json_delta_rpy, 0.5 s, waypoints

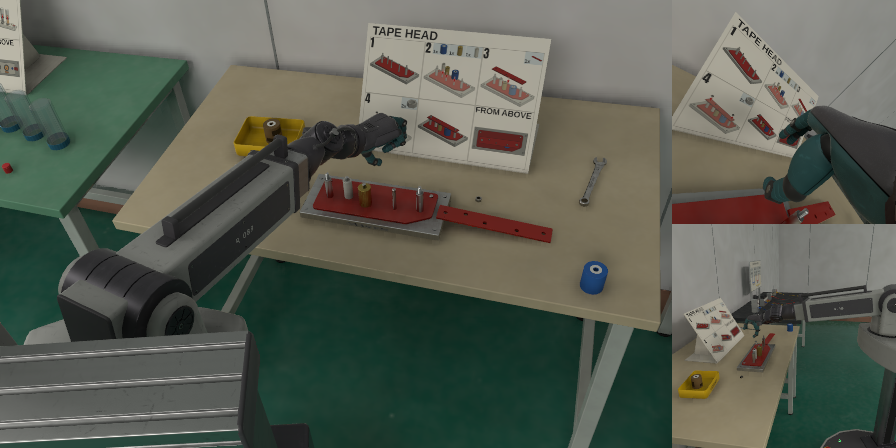R 614 -381 144, 29 -33 -90, 58 -69 44, 60, tips 15 10 122, 24 85 123, 7 85 123, -8 31 78, -18 32 70. Base. Camera -508 -346 1058, 70 6 -71, -1 -100 -10

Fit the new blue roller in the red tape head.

{"arm": {"position": {"x": -113.4, "y": -144.7, "z": -1.0}, "rotation": {"roll": -0.4, "pitch": 0.3, "yaw": -16.2}, "thumb": {"thumb_x": 0.0, "thumb_y": -0.1, "thumb_z": 0.0}, "index": {"index_x": -0.1, "index_y": -0.1, "index_z": 0.0}, "middle": {"middle_x": 0.0, "middle_y": 0.4, "middle_z": 0.0}, "ring": {"ring_x": 0.0, "ring_y": -0.2, "ring_z": -0.5}, "little": {"little_x": 0.4, "little_y": 0.1, "little_z": -0.1}}}
